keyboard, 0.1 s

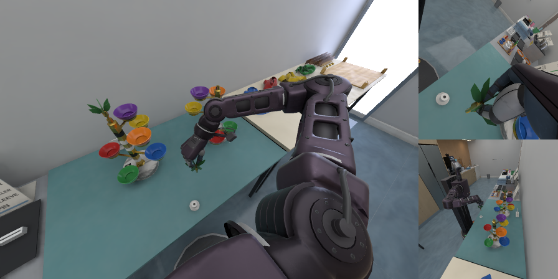R -48 421 249, 0 100 0, -76 0 -66, 2, tips 13 28 104, 13 48 105, 5 38 53, -8 35 48, -18 35 43. Base. Head -36 49. Camera 657, 0 76 65, 100 0 0

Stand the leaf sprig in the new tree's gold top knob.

> d4 r23 w14 e3 x2
